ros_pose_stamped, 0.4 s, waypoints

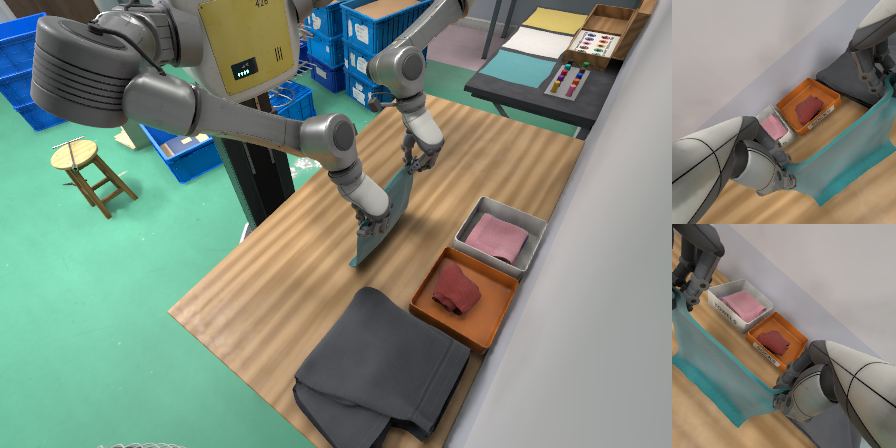R 606 -71 1009, -20 -7 -98, 92 33 -21, 0, tips 18 44 134, 26 58 136, 6 57 134, -11 53 132. L 560 129 1021, -21 -3 -98, -97 -14 21, 0, tips 17 -41 136, 25 -56 136, 6 -56 136, -11 -52 131. Base. Camera 955 -396 1601, -51 36 -78, 64 76 -7
right_pose: {position: {x: 0.6059, y: -0.0708, z: 1.0086}, orientation: {x: -0.574, y: -0.812, z: 0.087, w: 0.063}}
right_gripper: {position: 0.0000}
right_thumb: {thumb_x: 0.0175, thumb_y: 0.0442, thumb_z: 0.1339}
right_index: {index_x: 0.0257, index_y: 0.0582, index_z: 0.1361}
right_middle: {middle_x: 0.0057, middle_y: 0.0570, middle_z: 0.1338}
right_ring: {ring_x: -0.0112, ring_y: 0.0528, ring_z: 0.1317}
left_pose: {position: {x: 0.5603, y: 0.1287, z: 1.0207}, orientation: {x: 0.751, y: -0.652, z: -0.068, w: 0.082}}
left_gripper: {position: 0.0000}
left_thumb: {thumb_x: 0.0168, thumb_y: -0.0409, thumb_z: 0.1358}
left_index: {index_x: 0.0252, index_y: -0.0565, index_z: 0.1364}
left_middle: {middle_x: 0.0060, middle_y: -0.0561, middle_z: 0.1358}
left_ring: {ring_x: -0.0109, ring_y: -0.0518, ring_z: 0.1312}
base: {forward: 0.0000, left: 0.0000, turn_left: 0.000}

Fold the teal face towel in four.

right_pose: {position: {x: 0.6382, y: -0.0640, z: 0.9929}, orientation: {x: -0.572, y: -0.815, z: 0.079, w: 0.054}}
right_thumb: {thumb_x: 0.0195, thumb_y: 0.0602, thumb_z: 0.1278}
right_index: {index_x: 0.0223, index_y: 0.0460, index_z: 0.1313}
right_middle: {middle_x: 0.0066, middle_y: 0.0557, middle_z: 0.1335}
left_pose: {position: {x: 0.5939, y: 0.1373, z: 1.0034}, orientation: {x: 0.751, y: -0.653, z: -0.060, w: 0.071}}
left_thumb: {thumb_x: 0.0198, thumb_y: -0.0638, thumb_z: 0.1277}
left_index: {index_x: 0.0222, index_y: -0.0434, index_z: 0.1312}
left_middle: {middle_x: 0.0056, middle_y: -0.0491, middle_z: 0.1321}
left_ring: {ring_x: -0.0109, ring_y: -0.0527, ring_z: 0.1312}
